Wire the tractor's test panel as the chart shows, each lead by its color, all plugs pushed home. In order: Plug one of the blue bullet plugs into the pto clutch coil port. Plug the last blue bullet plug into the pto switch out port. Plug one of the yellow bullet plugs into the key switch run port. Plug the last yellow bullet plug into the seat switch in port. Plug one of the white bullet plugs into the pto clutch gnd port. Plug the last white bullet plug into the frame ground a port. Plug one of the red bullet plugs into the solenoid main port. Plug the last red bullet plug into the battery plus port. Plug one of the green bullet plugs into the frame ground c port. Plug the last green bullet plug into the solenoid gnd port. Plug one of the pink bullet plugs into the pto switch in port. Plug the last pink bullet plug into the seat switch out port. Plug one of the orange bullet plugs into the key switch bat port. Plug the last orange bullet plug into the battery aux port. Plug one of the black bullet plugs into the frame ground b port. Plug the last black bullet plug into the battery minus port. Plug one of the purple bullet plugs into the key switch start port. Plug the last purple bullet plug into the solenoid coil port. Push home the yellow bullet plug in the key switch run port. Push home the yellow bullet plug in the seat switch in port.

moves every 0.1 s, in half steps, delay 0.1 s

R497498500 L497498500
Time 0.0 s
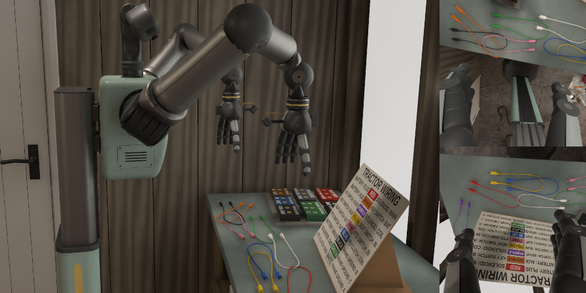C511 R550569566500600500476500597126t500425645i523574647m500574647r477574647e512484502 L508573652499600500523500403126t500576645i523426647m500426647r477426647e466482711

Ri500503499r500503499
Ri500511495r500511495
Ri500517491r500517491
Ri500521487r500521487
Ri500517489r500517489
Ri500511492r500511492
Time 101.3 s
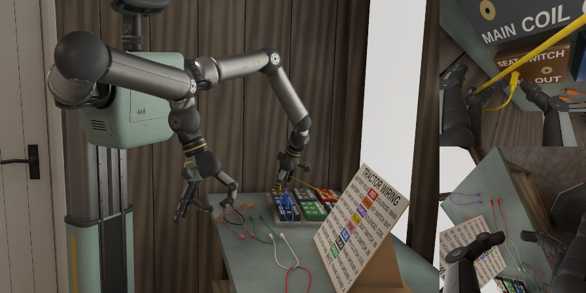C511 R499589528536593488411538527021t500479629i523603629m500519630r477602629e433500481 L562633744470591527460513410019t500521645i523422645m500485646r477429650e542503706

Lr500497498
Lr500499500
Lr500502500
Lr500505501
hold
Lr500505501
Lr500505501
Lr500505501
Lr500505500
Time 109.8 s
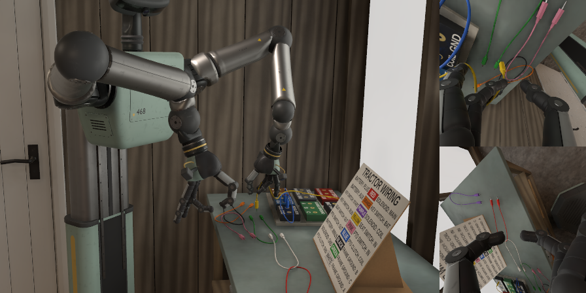C511 R499589528535593488411538527021t500479629i523603629m500519630r477602629e433499481 L531619659468591527417487446020t500521645i523422645m500484646r477469647e550488678

L497522495
hold
hold
hold
hold
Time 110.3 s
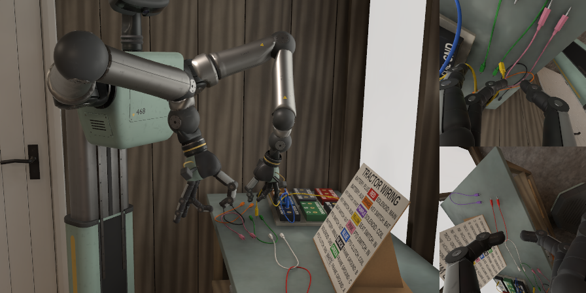C511 R499589528536593488411538527021t500479629i523603629m500519630r477602629e433499481 L531622658469591526417487446020t500521645i523422645m500484646r477469647e551490677

hold
hold
L500498500
hold
L498498501
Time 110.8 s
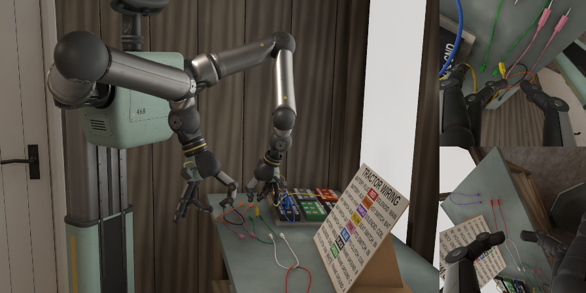C511 R499589528536593488411538527021t500479629i523603629m500519630r477602629e433499481 L531622658469591526417487446020t500521645i523422645m500484646r477469647e551490677

hold
hold
hold
hold
L505502489
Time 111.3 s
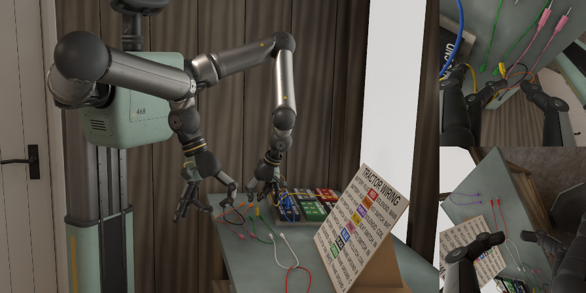C511 R499589528536593488411538527021t500479629i523603629m500519630r477602629e433499481 L531622658469591526417487446020t500521645i523422645m500484646r477469647e551490677

L511506480
L514508475
L513512476
L507516485
L501518494i500501500
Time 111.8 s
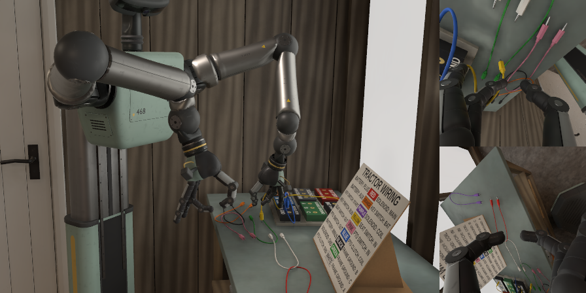C511 R499589528536593488411538527021t500479629i523603629m500519630r477602629e433499481 L535625653468591526417487446020t500521645i523422645m500484646r477469647e553492671

L498514494
L498512487
L500512476
L502516467
L503516466e506510452
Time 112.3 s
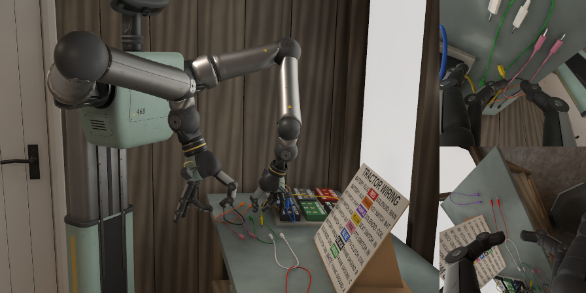C511 R499589528536593488411538527021t500479629i523603629m500519630r477602629e433499481 L535630648469591526417487446020t500521645i523423645m500484646r477469647e555496665

L501514473e500498441
L499508484e499494457
Le500498486
hold
hold
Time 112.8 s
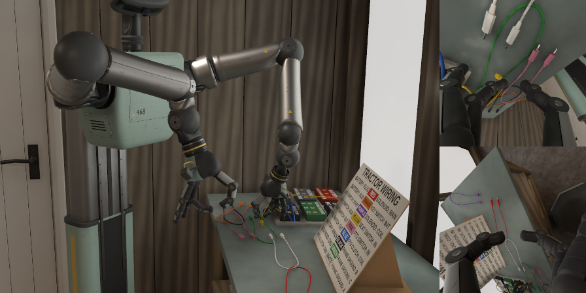C511 R499589528536593488411538527021t500479629i523603629m500519630r477602629e433500481 L535632644469591526417487446020t500521645i523423645m500484646r477469647e555496657

hold
hold
hold
hold
hold
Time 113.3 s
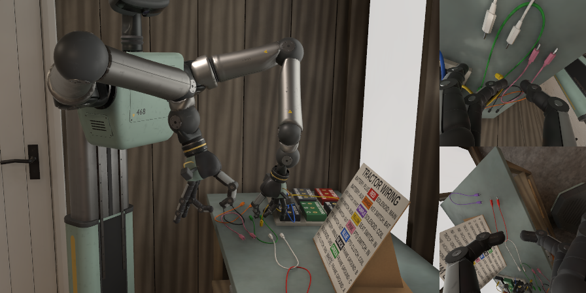C511 R499589528536593488411538527021t500479629i523603629m500519630r477602629e433500481 L535632644469591526417487446020t500521645i523423645m500484646r477469647e555496657

Lr500490500
Lr500483501
Lr500483500
Lr500483499
Lr500485499
Lr500488499
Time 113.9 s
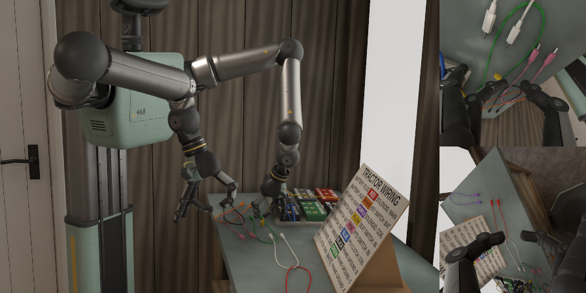C511 R499589528536593488411538527021t500479629i523603629m500519630r477602629e433500481 L535632644469591526417487446020t500521645i523423645m500484646r477449647e555496657

Lr500491500
Lr500493500
hold
hold
hold
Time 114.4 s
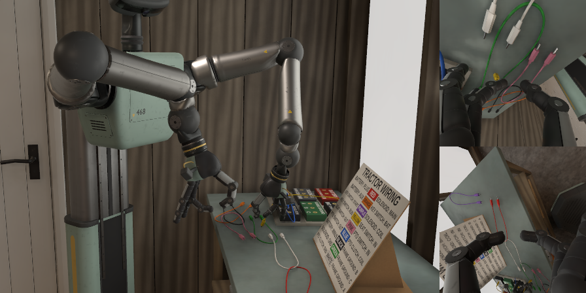C511 R499589528536593488411538527021t500479629i523603629m500519630r477602629e433500481 L535632644469591526417487446020t500521645i523423645m500484646r477436647e555496657

L501500494491500494500e501502526
L504498488482500488500e500504559
L508494487475500486500
L508490487473500485500
L507486483469500483500
